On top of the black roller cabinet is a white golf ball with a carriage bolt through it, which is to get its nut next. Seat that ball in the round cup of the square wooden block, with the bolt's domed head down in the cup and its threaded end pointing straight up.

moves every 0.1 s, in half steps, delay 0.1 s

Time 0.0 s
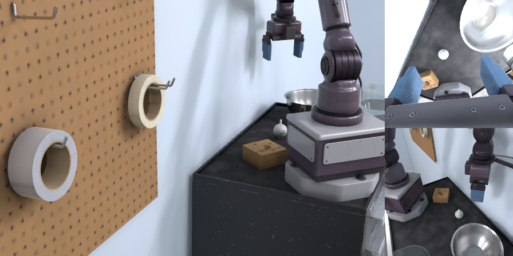C520 R568624732500600500595500533094e582538669

hold
R499512492500502500500
R497532478497504499497
R496552461495508497500
R495566451493510498489
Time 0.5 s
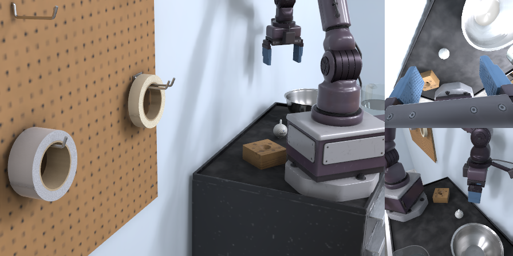C520 R568629729501600499595500531091e582538669

R495574447491512497500
R495578447491512497490
R494578449492512496500
R495578451492512496500
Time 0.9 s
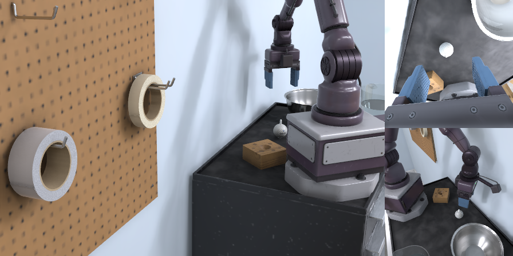C520 R567645718502600492598499522070e579540672

R497572459493510498500
R499562471496506499500
R499540484
R498516494500500500497
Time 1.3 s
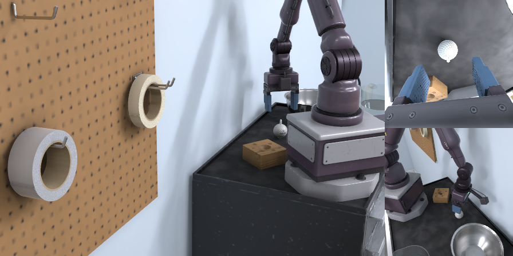C520 R566660710504599488599498516070e575546679

R499502498500500500497
hold
hold
hold
R501522496
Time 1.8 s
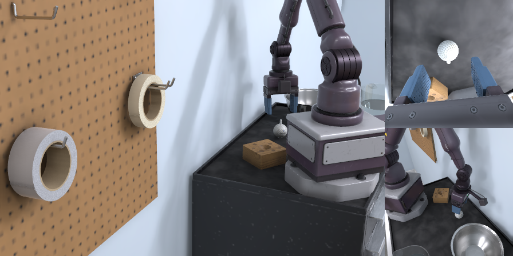C520 R566661710504599488599498516067e574547680

R501546491500500500495
R501560491
R500562494500500500496
R501548496
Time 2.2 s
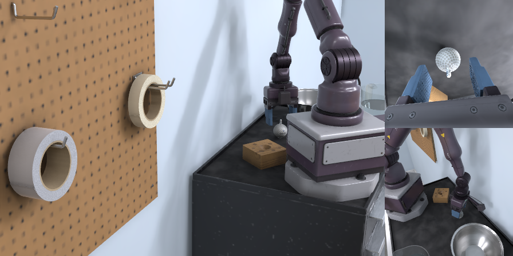C520 R566671708504599488599498516058e573552685

R501530496
R499514498
R500504500
hold
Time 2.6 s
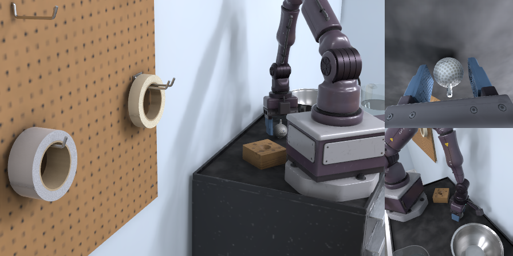C520 R566677707504599488599498516058e571558689

R500500500500500500460
R500500500500500500460
R500500500500500500460
R500500500500500500490
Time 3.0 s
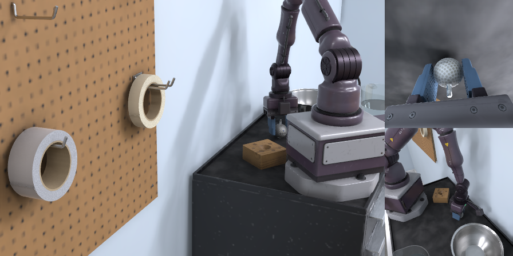C520 R566677707504599488599498516041e571558689

R500494500500500500490
R499470498500500500490
R497442490
R489424474
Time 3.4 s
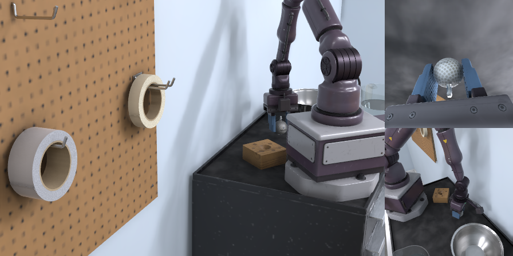C520 R566672707503599488599498516041e572556688

R483422453
R473440431
R465462412
R463482405
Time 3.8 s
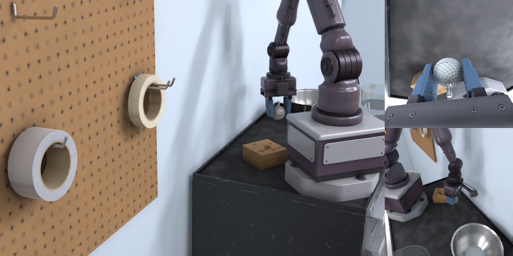C520 R562658695504599489599498516041e572542673

R464496402
R463502400
R463506405
R468516420
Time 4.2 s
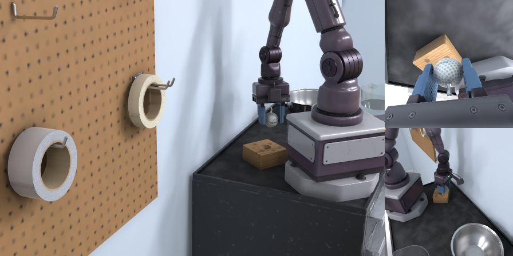C520 R553657674504599488599498516041e568537662

R476522440
R487516466
hold
hold
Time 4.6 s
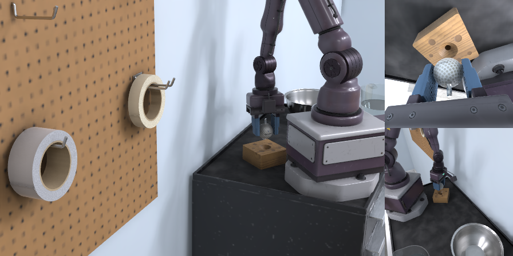C520 R549660663504599488599498516041e561539659

hold
hold
hold
R501516502
R502534506
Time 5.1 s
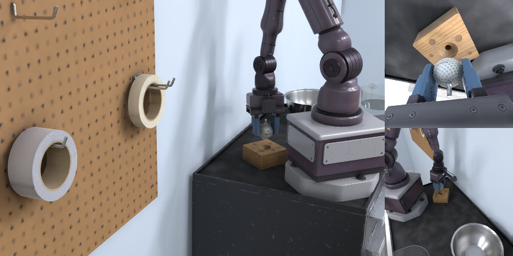C520 R549661663504599488599498516041e561539659

R501536504
R501530502
R501520502
R500514500
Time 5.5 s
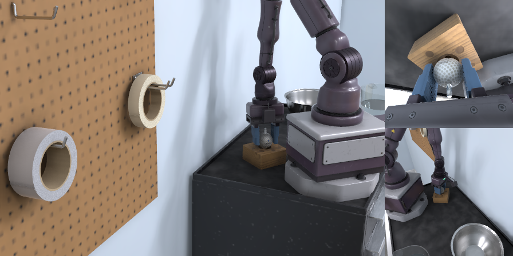C520 R550668664504599488599498516041e556545666

hold
hold
R500502500500500500513
hold
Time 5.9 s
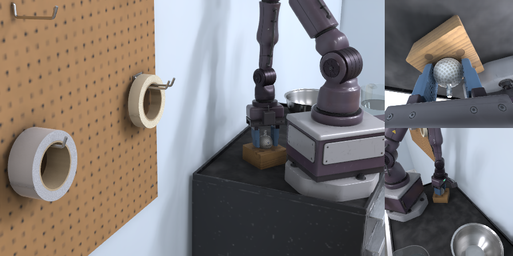C520 R550669664504599488599498516041e555546667

hold
hold
R500496500500500500515
R501476502
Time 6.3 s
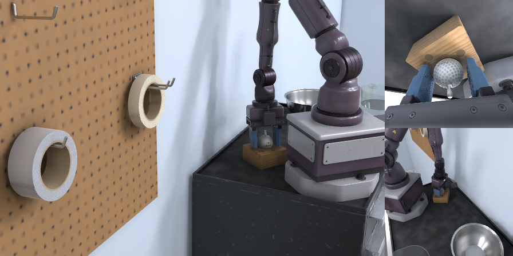C520 R549669664504599488599498516064e555546667

R499452504500500500525
R498430507
R498418507
R497424505
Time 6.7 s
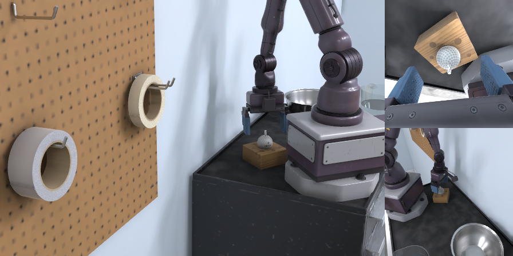C520 R549657665503599488599499516094e562538660

R499442504
R501468502
hold
hold
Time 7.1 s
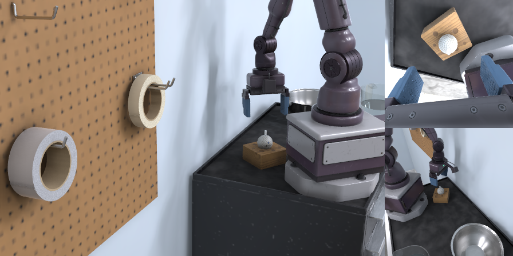C520 R549647665503599488599498516094e572531649

hold
hold
hold
hold
